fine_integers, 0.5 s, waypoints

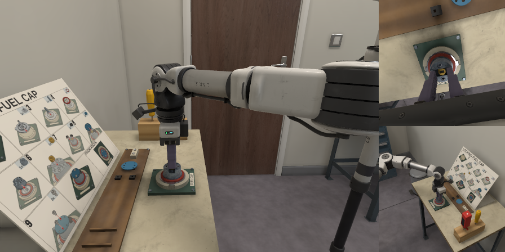R 764 29 70, 0 0 -100, 9 -100 -1, 22. Camera 681 565 385, 6 -93 -37, -100 -6 -1
76413,2889,6972,-31334,-1409,51,2166

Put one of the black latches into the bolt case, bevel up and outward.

77486,2846,8435,-31322,231,173,2466
